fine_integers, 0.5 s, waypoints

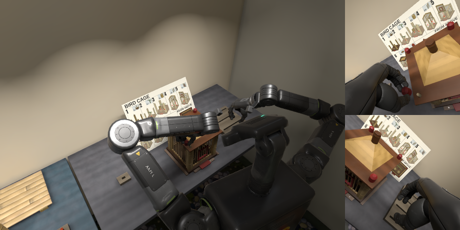R 411 -243 236, 0 0 -100, 94 34 0, 28, tips 15 25 125, 23 68 126, 6 68 125, -10 40 66, -22 39 59. L 383 47 242, 0 1 -100, -91 -41 -1, 12, tips 16 -33 124, 24 -62 125, 6 -59 125, -10 -43 56, -22 -42 51. Base. Camera -188 357 1013, 67 -29 -68, -42 -91 -2
41136,-24333,23580,18047,25705,-38,2783,1462,2521,12467,2338,6782,12581,621,6827,12517,-1006,4040,6568,-2164,3945,5925,38274,4693,24242,-26293,16951,46,1217,1553,-3295,12419,2382,-6150,12528,593,-5875,12531,-981,-4275,5636,-2195,-4163,5122,0,0,0

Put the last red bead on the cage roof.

41153,-24292,23595,18039,25693,-38,2785,1476,2530,12468,2334,6776,12582,621,6834,12514,-942,3968,6509,-2147,3942,5925,37916,2599,23640,-26413,16926,25,16,1644,-4281,12124,2285,-5681,12414,584,-5404,12343,-994,-4249,5569,-2154,-4145,5150,-86,-3,0
